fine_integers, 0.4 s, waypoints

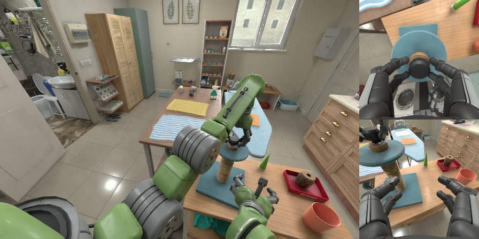R 458 -139 273, 83 -24 -50, -28 -96 0, 80, tips 19 -48 147, 18 48 146, -18 48 146, -18 -48 146. L 629 -58 335, 0 0 -100, -20 -98 0, 41, tips 19 28 146, 18 -29 146, -18 -29 146, -18 28 146. Camera 118 28 753, 79 27 -56, 33 -95 0
45800,-13872,27251,25819,-3637,14879,7959,1897,-4798,14664,1842,4761,14642,-1842,4780,14627,-1842,-4771,14641,62936,-5771,33542,-31211,3221,-5,4098,1883,2846,14642,1842,-2852,14637,-1842,-2857,14642,-1842,2807,14634

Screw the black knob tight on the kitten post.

45805,-13873,27251,25819,-3662,14858,7955,1894,-4819,14664,1842,4795,14641,-1842,4721,14626,-1842,-4890,14625,62933,-5866,33545,-31145,4207,-16,3031,1883,2239,14641,1842,-2352,14637,-1842,-2266,14641,-1842,2395,14634
